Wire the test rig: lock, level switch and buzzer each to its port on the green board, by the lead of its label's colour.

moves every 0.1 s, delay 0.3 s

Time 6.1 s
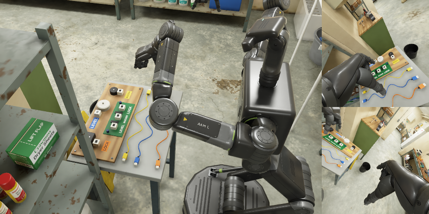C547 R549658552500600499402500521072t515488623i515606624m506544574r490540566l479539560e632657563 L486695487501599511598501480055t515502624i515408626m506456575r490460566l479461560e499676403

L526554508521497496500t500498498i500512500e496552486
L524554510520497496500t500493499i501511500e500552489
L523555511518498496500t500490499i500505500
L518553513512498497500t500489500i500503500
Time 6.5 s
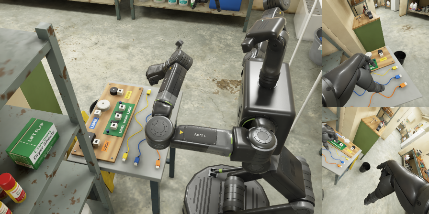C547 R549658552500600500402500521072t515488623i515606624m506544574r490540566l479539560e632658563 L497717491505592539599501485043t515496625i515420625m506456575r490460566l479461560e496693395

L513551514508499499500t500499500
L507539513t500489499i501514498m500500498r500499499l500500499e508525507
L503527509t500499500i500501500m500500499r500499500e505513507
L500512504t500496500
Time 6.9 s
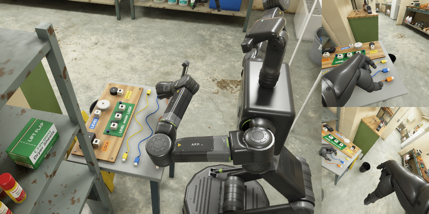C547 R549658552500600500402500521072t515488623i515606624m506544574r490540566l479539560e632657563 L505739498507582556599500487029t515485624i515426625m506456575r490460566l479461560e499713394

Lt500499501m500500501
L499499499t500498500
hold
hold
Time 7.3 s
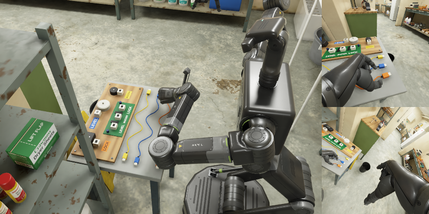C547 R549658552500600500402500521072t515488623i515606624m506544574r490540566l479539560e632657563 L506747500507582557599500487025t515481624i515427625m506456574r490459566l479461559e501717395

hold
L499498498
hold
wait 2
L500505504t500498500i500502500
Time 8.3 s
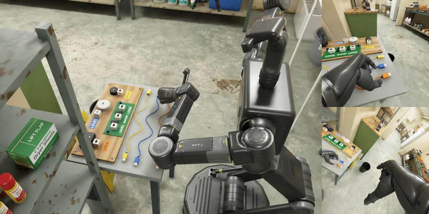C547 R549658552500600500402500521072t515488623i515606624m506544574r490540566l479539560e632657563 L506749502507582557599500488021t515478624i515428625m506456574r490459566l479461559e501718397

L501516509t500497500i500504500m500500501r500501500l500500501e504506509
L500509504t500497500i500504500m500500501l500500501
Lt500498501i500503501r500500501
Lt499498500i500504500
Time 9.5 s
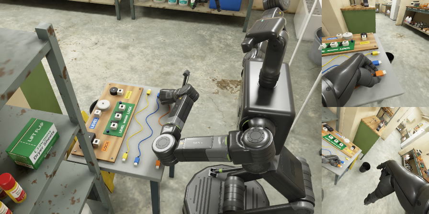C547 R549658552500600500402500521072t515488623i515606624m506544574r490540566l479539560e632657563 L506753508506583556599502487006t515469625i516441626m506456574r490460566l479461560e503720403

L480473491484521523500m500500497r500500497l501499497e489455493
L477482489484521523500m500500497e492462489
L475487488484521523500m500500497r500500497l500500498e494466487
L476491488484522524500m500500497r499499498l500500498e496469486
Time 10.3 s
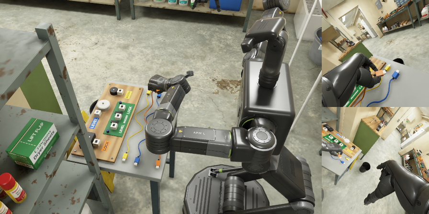C547 R549658552500600500402500521072t515488623i515606624m506544574r490540566l479539560e632657563 L489737500472593523562536430005t516469624i516441625m506456567r490459560l479460554e496690395

L476496487484521523500
L475497486483522524500
L474497485484522524500t500494499e504475490
L470498484484521524500
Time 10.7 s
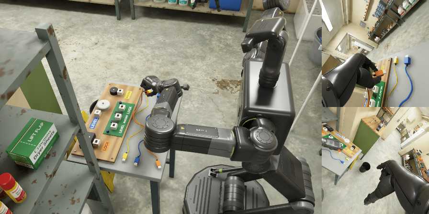C547 R549658552500600500402500521072t515488623i515606624m506544574r490540566l479539560e632657563 L478736495447583514525531408006t516469624i516441625m506456566r490458559l478459553e497680390

L466501484485520522500
L462507487487516517500i501505499
L461513490491511512500
L470515496496506506500
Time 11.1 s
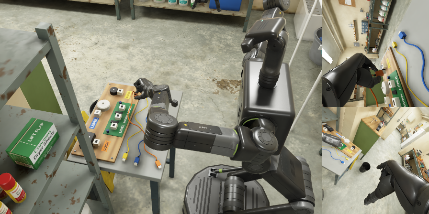C547 R549658552500600500402500521072t515488623i515606624m506544574r490540566l479539560e632658563 L465735489425565516487510401006t516469624i516441625m506456566r490458559l478459553e498671386

L481513499
L491507500
L498502500
hold
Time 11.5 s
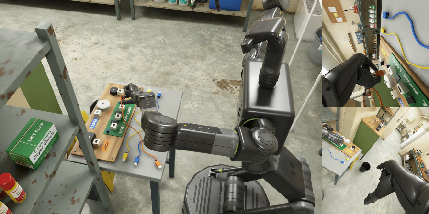C547 R549658552500600500402500521072t515488623i515606624m506544574r490540566l479539560e632658563 L452740487421558519476500403006t516469624i516441626m506456566r490458559l478459553e498674386

hold
hold
hold
L500503499
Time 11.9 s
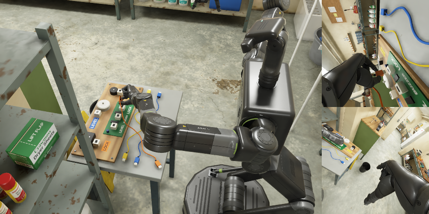C547 R549658552500600500402500521072t515488623i515606624m506544574r490540566l479539560e632658563 L451741487421558519476500403006t516469624i516441626m506456566r490458559l478459553e497675386

L500506500501500500500
L500507500
L500505499
L500503499
L500502499501500500500
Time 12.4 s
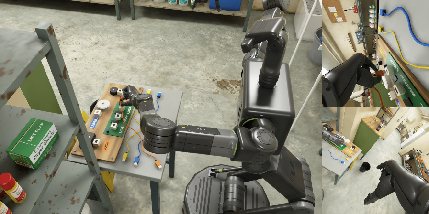C547 R549658552500600500402500521072t515488623i515606624m506544574r490540566l479539560e632658563 L451743487421557520476501403006t516469624i516441626m506456566r490458559l478459553e497678386

L500502498502499500500
L500503498502499499500
Lt502494499i501506498
Lt502492498i501508497r500500499
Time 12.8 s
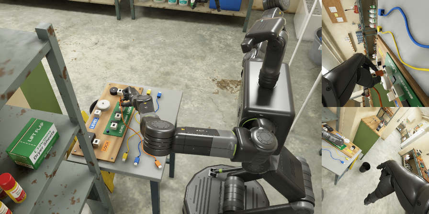C547 R549658552500600500402500521072t515488623i515606624m506544574r490540566l479539560e632658563 L451744487420557520477502403005t516469624i516441626m506456566r490458559l478459553e496681385

Lt503491498i501509497m500499498r500499498l500500499
Lt502490497i501510497
L500501498501499500500t503486495i502513495
L500503498504496499500t504477491i504522490
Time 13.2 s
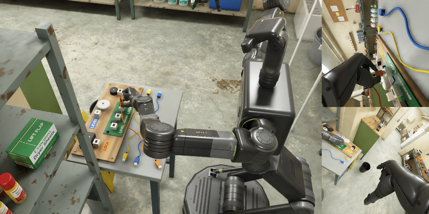C547 R549658552500600500402500521072t515488623i515606624m506544574r490540566l479539560e632658563 L451745487421558521477503403005t515469624i516441625m506456565r490458558l478459553e496682385

L499504499507494498500t504472488i505527487
L500505498501500499500m500500499l500499499
L499506497495506501500t505473489i503528486r500499499
L499505498500501500500
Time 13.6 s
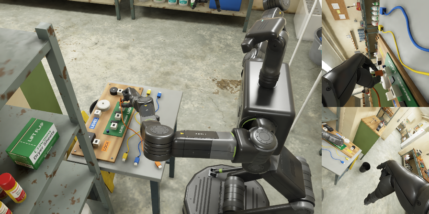C547 R549658552500600500402500521072t515488623i515606624m506544574r490540566l479539560e632658563 L451745487421557520482510402004t515467623i518441625m506455564r490457557l478459552e496686383

L499506498507493498500
L499507498503497499500
L499507498495505500500
L498507498496504500500
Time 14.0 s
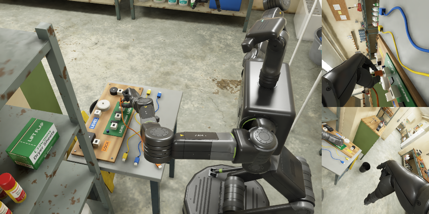C547 R549658552500600500402500521072t515488623i515606624m506544574r490540566l479539560e632658563 L451746487420557521482510402004t514467624i516442625m506455563r490457556l478458551e496689382

L498508498502498499500t507473488i505527487
L498508497504496498500
hold
hold
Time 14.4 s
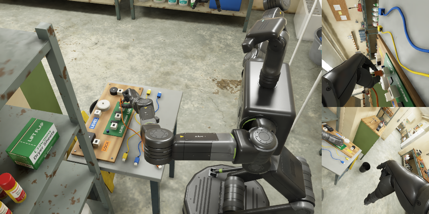C547 R550658552500600500402500521072t515488623i515606624m506544574r490540566l479539560e632658563 L451746487420556522481510402004t514467623i516441625m506455563r490457556l478458551e496689382

Lt508474489i505528487
Lt508473489i505529486
L499509498503497498500t509472488i506530485e500510500
L498512498505495498500e501518498
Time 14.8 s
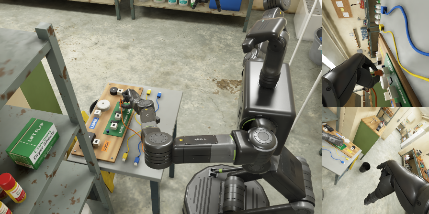C547 R550658552500600500402500521072t515488623i515606624m506544574r490540566l479539560e632658563 L451746487420556522482511402003t514466623i516441625m506455563r490457556l478458551e496690381

L498513498501499499500t509471487e501512498
L498515497496504499500t505471488i506531485e500501502
L498517498498502498500
L497518498502498498500
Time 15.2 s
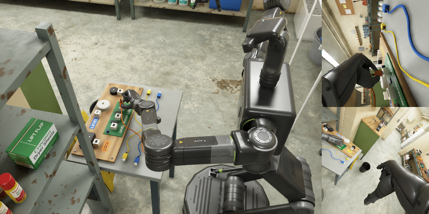C547 R550658552500600500402500521072t515488623i515606624m506544574r490540566l479539560e632657563 L451746487420556522483515402003t513466623i516441625m506455563r490457556l478458551e496693380

L497513497503497498500
L497512497
hold
hold
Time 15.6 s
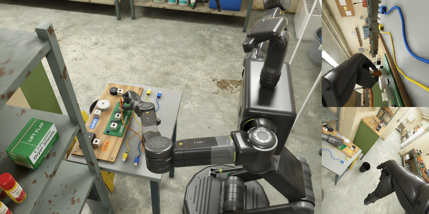C547 R550658552500600500402500521072t515488623i515606624m506544574r490540566l479539560e632657563 L452748487420556523484517403002t509464622i515440626m506455563r490457556l478458551e496697380

R494510500499500500500t500505501i500495501 L498507499494503500500t505486496i503517494
R491522501497500500500t500511502i500490502 L499503500489505501500t501500500i500501500
R488536504494499501500t500511501i500488501 L499501501489506501500t500501500i500499500
R487544506492499501500t500513500i500487500 L499499501492504500500t500501500i500499500
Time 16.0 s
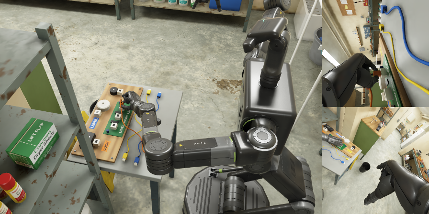C547 R549659552500600499402500521070t515489623i515604624m506544574r490540566l479539560e632659564 L452748487420556523483515403002t509465623i515440626m506455563r490457556l478458551e496695380

R488540504492498501500t500510500i500489500e454575529 L499498501496503500500t500501500i500498500
R490526500494498501500t500511500i500488500e437572522 L500498500t500501500i500497500
R492518498496499501500t500512500i500488500e442558510 Lt502507500i500492500m500502503r500502503l501502502
R494515499497500500500t500511500i500489500e461542502 L500498499500500500500t505509500i500492499m500502505r500501503l500501503
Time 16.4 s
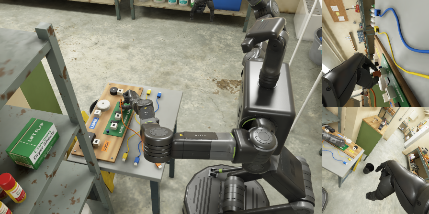C547 R544677554498599487402500519044t515506625i516586625m506544574r490540566l479539560e621682574 L452748487421558521476503403008t509469623i515437626m506455563r490457556l478458551e496685384

R496517501496500500500t500509500i500495500e478534498 Lm500501508r500502506l501502505
R497517501496499500500t500500499i500497500 L502498499t503503501i499498500l500500504
R496517501496499500500t501514497i501483496m500500498r500500498l500500498 Lt501500501m500499505r500500504l500500502
R491529502493499501500t500501500i500499500m501500500r500499500l500500499e493537491 L506496498t501499501m500500502r500500502l500500502
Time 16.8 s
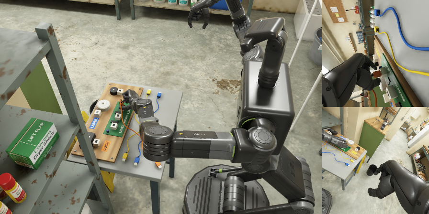C547 R541684554497598482402500519027t515517625i516575626m506543574r490540566l479539560e602702576 L451748487421558521476503403019t513477623i515430625m506457568r490458560l478460554e496685384

R484545503488498502500t500510499i500491499r500500499e505549486 L511491495i500501500m500500502r500500502
R480556499485498503500t499496501i499508501r500500501l500500501e519549483 L522483492
R477557491484498503500m500500501e526540483 L535475488r500500502l500500501
R476550479486498503500e516534483 L543468481502496496500r500501501
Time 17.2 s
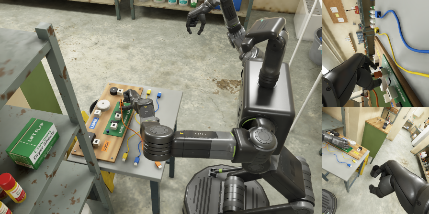C547 R535700554496595468401501516015t515525624i516566625m507543574r490540565l479539559e600717572 L455746486421558521476503403019t515477625i515429626m507457573r490459564l478460558e496683383

R473544466487498503500 L544465472506491489500r500501501
R472532453489499502500 L535471461510486482500t500503500i500497500l501500501e509484461
R473520444492499501500e495512492 L521477451513482478500l501501501e513493451
R474511440495499501500e479512493 L510483446514480476500e517499446
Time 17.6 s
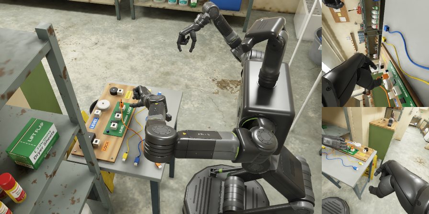C547 R525720544493585449401500513022t515521624i515573625m507543574r490540566l479539560e607733565 L472733477426564519485511402019t515477625i515429626m507457574r490460566l478460559e499674374

R475507437e468512493 L503488446515479475500e521504445
R477504436e462508493 L499491448515479474500m500500501e524505448
R478503437e459505490 L497490450515479474500e528504451
R479504436e452509483 L498492450515479474500e531505453
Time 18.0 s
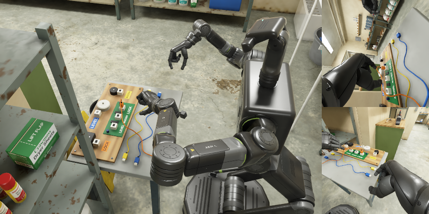C547 R514725518494582443401500512023t515521624i515573625m507543574r490540566l479539560e598739561 L477728455446583516520530407023t515480625i515426626m507457574r490460566l479461560e506673352

R480503436e449510477 L498492451515479475500
R481504435e448511470 L498492450515479475500
R483504436e450510465 L499492450514480475500
R486504435e453509460 L499492448514480475500
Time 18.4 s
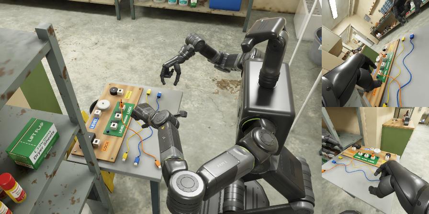C547 R506727495494582443401500512023t515521624i515573625m507543574r490540566l479539560e579742555 L477725437471593522554535424023t515480625i515426626m507457574r490460566l479461560e519675331

R489504434 L499492446514480475500
R492504434 L499492444514480475500
R494505435 L500492441514481476500
R495507436e472500456 L501492440512484480500
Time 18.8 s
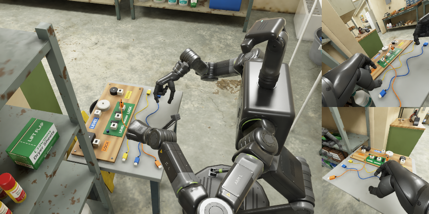C547 R499729467494582443401500512023t515521624i515573625m507543574r490540566l479539560e558746538 L477722416496593537584523451023t515480625i515426626m507457574r490460566l479461560e536680316

R495510436e471488469 L502491439509488485500
R495519441e477487476 L502492449505493491500
R495528449e489500474 L502494464
R496531463e500510476 L501496480
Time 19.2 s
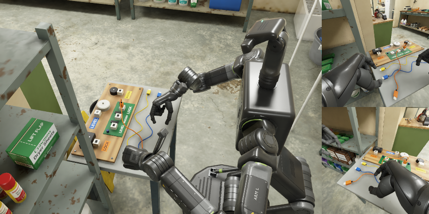C547 R497733439493582444401500512023t515521624i515573625m507543574r490540566l479539560e545745520 L478718391511583555597503476023t515480625i515426626m507457574r490460566l479461560e555690307

R498528479e507512486 L500498493499500499500
R499519492e507508495 L500498500
hold
hold
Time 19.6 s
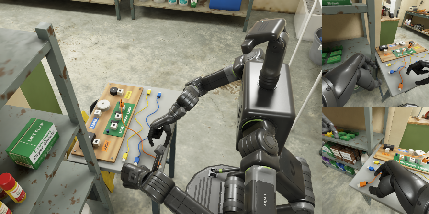C547 R495744422493582444401500512023t515521624i515573625m507543574r490540566l479539560e543746511 L478717380513582556598500478023t515480625i515426626m507457574r490460566l479461560e561693306

hold
R501500501
hold
hold
R501499502 L501499503
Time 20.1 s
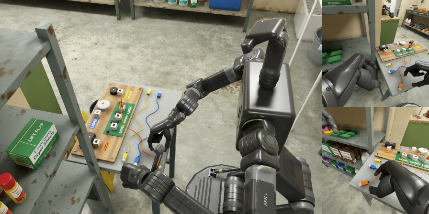C547 R495747421493582443401500512023t515521624i515573625m507543574r490540566l479539560e544747511 L478717380513582556598500478023t515480625i515426626m507457574r490460566l479461560e560693306

hold
R500499502
hold
hold
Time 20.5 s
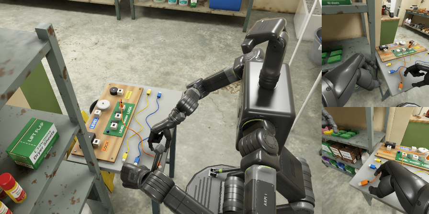C547 R495747421493582443401500512023t515521624i515573625m507543574r490540566l479539560e545747512 L478717380513582556598500478023t515480625i515426626m507457574r490460566l479461560e560693306

R498499500500495500500
R495499500500488500500
R492499499500479500500
R491499499500472500500
R490499498500469500500
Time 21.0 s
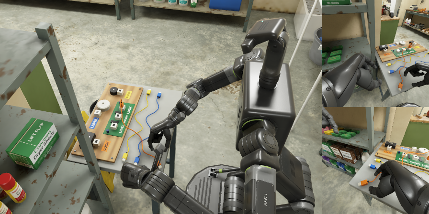C547 R495747421496582443400500507023t515521624i515573625m507543574r490540566l479539560e544746513 L478717380513582556598500478023t515480625i515426626m507457574r490460566l479461560e560693306

R489498498499469500500
R489497498499476500500
R491497498499485500500
R496498498499493501500 L501499501
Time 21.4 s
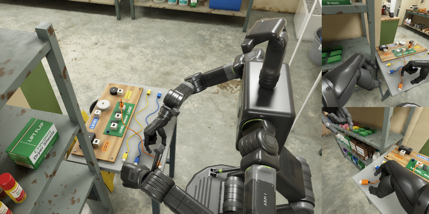C547 R492747420519583447405501467023t515521624i515573625m507543574r490540566l479539560e539739518 L478717380513582556598500478023t515480625i515426626m507457574r490460566l479461560e560693306

hold
R501499501
hold
R501500500t500503500i500499500
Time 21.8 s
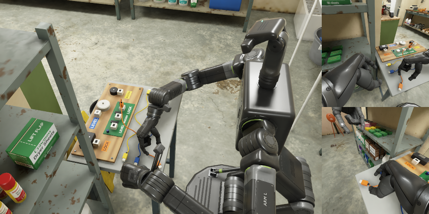C547 R489746419529582450414500450023t515521624i515573625m507543574r490540566l479539560e537736517 L478717380513582556598500478023t515480625i515426626m507457574r490460566l479461560e560693306

R503505497t500505500i500497500
R506510493
R508517489t500502500i500497500
R509521487500499499500t500503500i500497500
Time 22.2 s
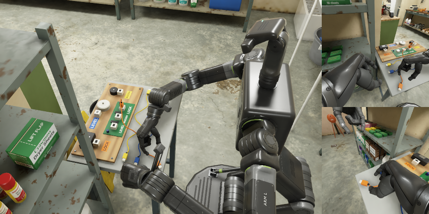C547 R489747419528582450413499450021t515522624i515573625m507543574r490540566l479539560e537737517 L478717380513582556598500478023t515480625i515426626m507457574r490460566l479461560e560693306

R508520489t500503500i500497500
R506516492500500500500t500504500i500497500
R503508497t500504500i500497500
Rt500504500i500497500
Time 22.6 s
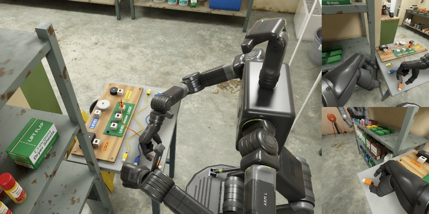C547 R492754414530582451414500449015t515526624i515569625m507543574r490540566l479539560e539741514 L478717380513582556598500478023t515480625i515426626m507457574r490460566l479461560e560693306

Rt500504500i500497500
Rt500504500i500497500
Rt499504500i500497500
R500499500t499504500i500497501
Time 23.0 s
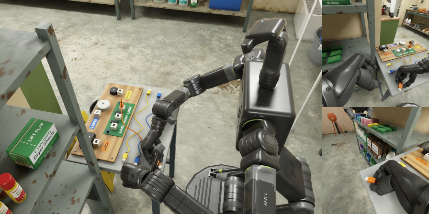C547 R493757413529582451414500449009t516531624i515565625m507543574r490540566l479539560e540742513 L478717380513582556598500478023t515480625i515426626m507457574r490460566l479461560e560693306

R500491500t499505500i500497501
R500480501501499502500t499502500i500499500
R496464502505496508500t501505498i501494498m500500499r500500499l500500499
R490455503511493515500t501507497i501492497m500500497r500500497l501500497e474463498
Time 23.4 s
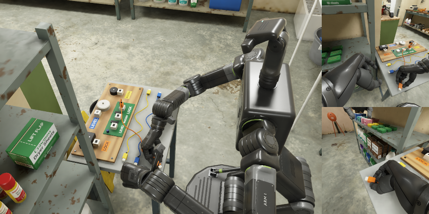C547 R493757413529582451414500449005t516533625i515563626m507543574r490540566l479539560e540741513 L478717380513582556598500478023t515480625i515426626m507457574r490460566l479461560e560693306

R479458506515490521500i501494498
R471467509518488524500t500506498i500495498m500500497r500500497l501500497
R466479511519487525500m500500497r500500497l500500498
R466487512519487526500t501506498i501494498m500500497r500500497l500500498
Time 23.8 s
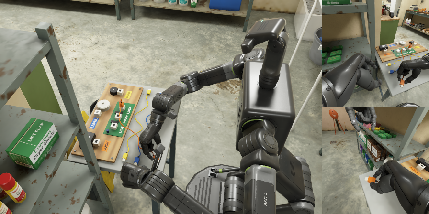C547 R489743414519590462418493443004t516534624i516562625m507544573r490540564l479539558e531728513 L478717380513582556598500478023t515480625i515426626m507457574r490460566l479461560e560693306

R467493512518487526500t501508498i501492498m500500497r500500497l500500498
R468494512518487526500t501509498i501491498m500500497r500500497l500501498
R468495512518487526500t501510497i502490497m500500497l500501498
R467496512519487527500t501512496i502489496m500500497r500501498l500501498
